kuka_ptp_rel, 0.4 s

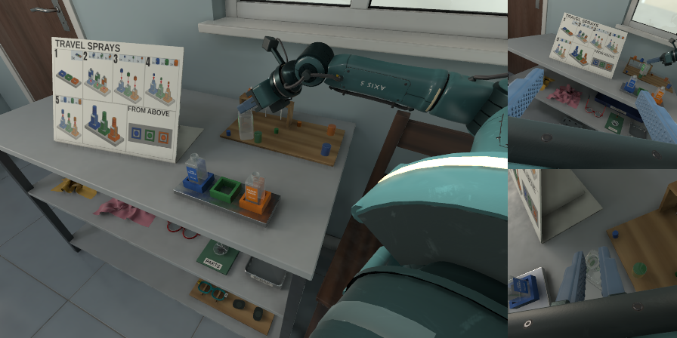R joints 79 87 -75 108 -100 43 13, 533 -416 157, 77 16 -62, 21 -98 1, 17. L joints 5 34 54 134 -73 83 -16, 342 312 284, 71 -70 -7, -70 -71 3, 110. Torso joints 253. Base. Head -41 40. Camera 93 -56 431, 58 -50 -64, -66 -75 0

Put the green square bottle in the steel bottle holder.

R: PTP_REL {A1 -1.31, A2 3.15, A3 1.55, A4 -4.66, A5 39.12, A6 11.04, A7 -51.52}
R: GRIP(0.2)
